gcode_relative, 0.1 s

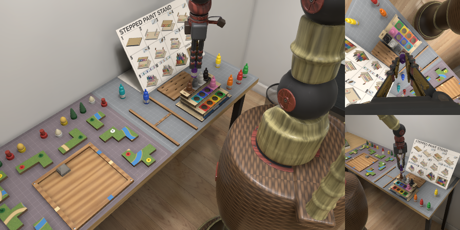R 338 -385 1013, 1 0 -100, -25 97 0, 17. Base. Camera 229 581 1722, 14 -68 -72, -98 -20 0

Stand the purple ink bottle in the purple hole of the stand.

G91 G1 X-15.2 Y-7.7 Z-13.5 A0.0 B0.0 C0.0 S13.6
